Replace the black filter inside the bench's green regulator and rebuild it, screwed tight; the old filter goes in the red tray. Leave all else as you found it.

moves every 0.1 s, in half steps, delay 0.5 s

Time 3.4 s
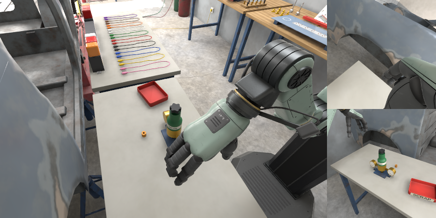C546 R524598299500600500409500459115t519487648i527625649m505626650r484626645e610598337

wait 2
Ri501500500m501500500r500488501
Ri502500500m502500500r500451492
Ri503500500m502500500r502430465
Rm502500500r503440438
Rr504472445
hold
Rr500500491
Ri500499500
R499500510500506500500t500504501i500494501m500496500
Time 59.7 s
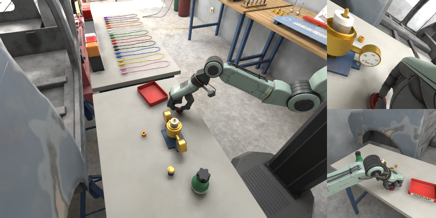C546 R519656397500600500400500504001t522540629i525566631m508554575r486552567e630611373

Rt500499500i500501500
hold
Rt500498500i500502500
Rt500497500i499504500m500499503r500499503
Rt500495500i499508500m500499507r500498506
Ri499508500r500499506
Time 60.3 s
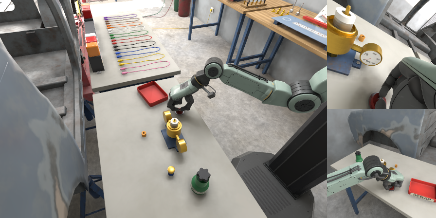C546 R519656397500600500400500504002t522539629i525567631m508554575r486552567e630611373

Rt500499500m500500507r500499506
Rt500501500m500500507r500499506
R500496500t500500499i500502499m500500506r500498505
R500478500t500496499i499505499m500500504
R500456498t500492501i499508499
R499438494500500502500t500491502i499509500r500500501
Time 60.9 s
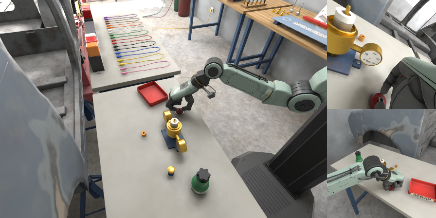C546 R519656397500600500400500504010t522535629i524575631m508553582r486551573e630611373

R497430484t500494500
R493434465
R487442445500500502500
R484444430
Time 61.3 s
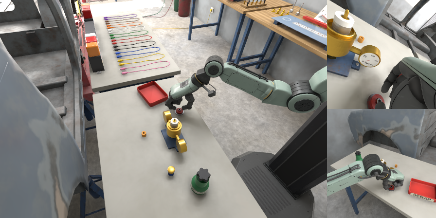C546 R519651397500600501400500504016t522532628i523580630m508553589r487549579e629611373

R485442424
R485442422500500502500
R487448426
R488464437
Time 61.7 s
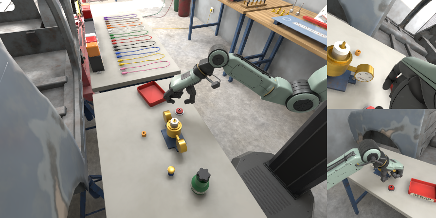C546 R518638392498600501400498504024t522526629i522586630m508553589r487549580e627610372

R489482447500498502500
R492498457
R493508467
R496508482
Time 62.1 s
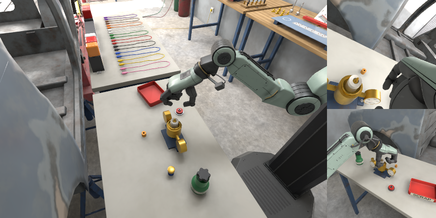C546 R514625373497600501400496504024t522526628i522586630m508553589r487549580e622608366

R499504494
hold
hold
R497520494
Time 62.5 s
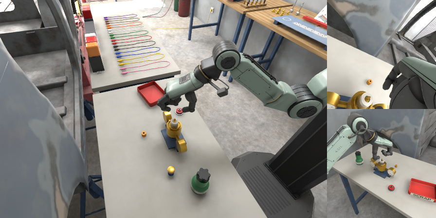C546 R512623363496600501400496503024t522526628i522586630m508553589r487549580e621608362

R495542488
R497550490
R498544496
R500534500
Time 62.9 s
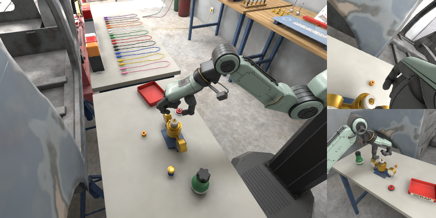C546 R512624362496600501400496503024t522526628i522586630m508553589r487549580e621608362

R500524500
R500514500
hold
hold
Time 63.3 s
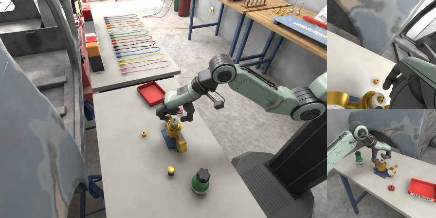C546 R511632360496600501400496503024t522526628i522586630m508553589r487549580e623609361

Rt500501500i500498500
Rt500505500i500495500
hold
Ri501495500
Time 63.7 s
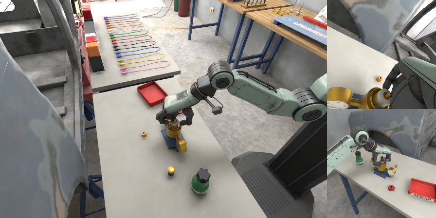C546 R511637360496600501400496503024t522526628i522586630m508553589r487549580e625610361

Rt500502500i500495500
Ri500495500
Rt500502500i500495500
Rt500503500i500499500
Rt500501500i500498499
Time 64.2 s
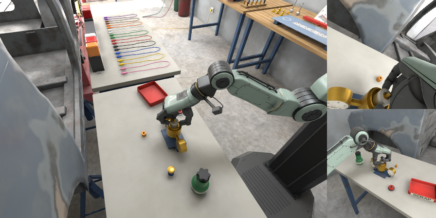C546 R511637361496600501400496503017t522531629i523581630m508553589r487549580e625610361

Rt501506497i501492496m500500498r500500497
Rt501511495i502487494m500500496r500500496
Rt502513495i503486493
Rt501514495i503484493m500500496r500500497
Rm500500496r500500497
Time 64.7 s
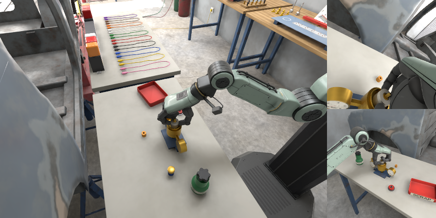C546 R511637361496600501400496503013t522533629i523578631m508553589r487549580e625610361

R500498500m500500496r500500497
R500494500t501514494m500500496r500501497
R500490500m500500496r500501497
R500482500
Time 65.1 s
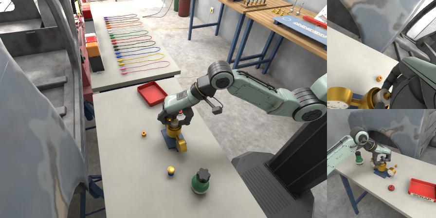C546 R511637361496600501400496503012t523534628i524577631m508553585r487549576e625610361

R502476500m500500497r500501497
R502476500
R500480500m500501498r500501497
R498486500
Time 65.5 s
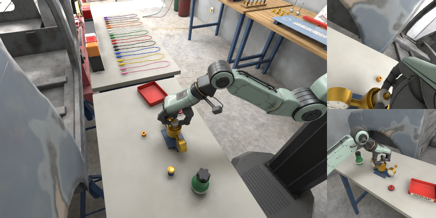C546 R511636361496600501400496503012t523533629i524577631m508553580r487549572e624610361

hold
hold
hold
R484498482
